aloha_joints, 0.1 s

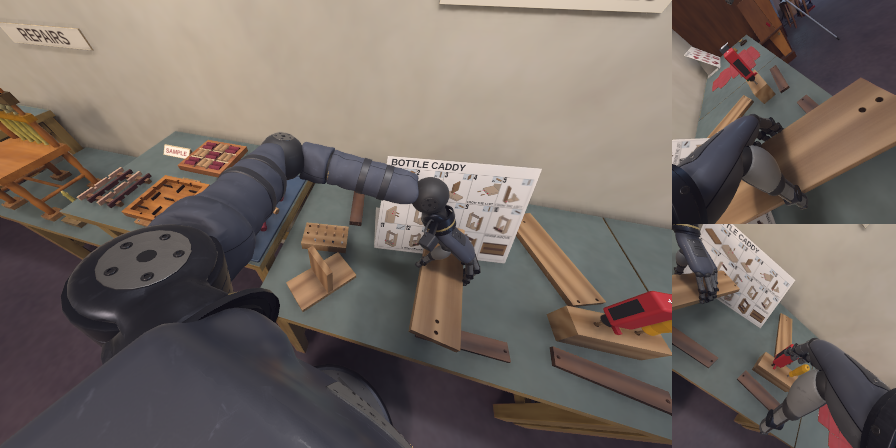R joints 33 77 -12 115 88 -77 1, 470 -360 316, 0 0 -100, 88 48 0, 96, tips 15 -12 123, 21 106 124, 4 106 125, -13 107 122, -28 104 102. L joints 76 34 -91 101 87 -49 -8, 481 14 137, -10 0 -100, -30 95 3, 96, tips 15 10 124, 21 -100 125, 4 -100 125, -12 -101 122, -27 -93 108. Torso joints 741. Base. Head 40 51. Camera 109 49 647, 48 41 -77, 64 -77 0
[1.330, 0.597, -1.591, 1.756, 1.517, -0.853, -0.132, 1.00, 0.015, 0.010, 0.124, 0.021, -0.100, 0.125, 0.004, -0.100, 0.125, -0.012, -0.101, 0.122, -0.027, -0.093, 0.108, 0.576, 1.341, -0.212, 2.002, 1.535, -1.347, 0.016, 1.00, 0.015, -0.012, 0.123, 0.021, 0.106, 0.124, 0.004, 0.106, 0.125, -0.013, 0.107, 0.122, -0.028, 0.104, 0.102, 0.741, 0.000, 0.000, 0.000, 0.699, 0.886]

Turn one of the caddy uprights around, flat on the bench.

[1.318, 0.569, -1.564, 1.683, 1.655, -0.921, -0.384, 0.84, 0.015, -0.032, 0.127, 0.021, -0.076, 0.126, 0.004, -0.087, 0.126, -0.012, -0.096, 0.122, -0.027, -0.093, 0.108, 0.573, 1.344, -0.210, 2.004, 1.537, -1.345, 0.016, 1.00, 0.015, -0.012, 0.123, 0.021, 0.106, 0.124, 0.004, 0.106, 0.125, -0.013, 0.107, 0.122, -0.028, 0.104, 0.102, 0.741, 0.000, 0.000, 0.000, 0.697, 0.887]
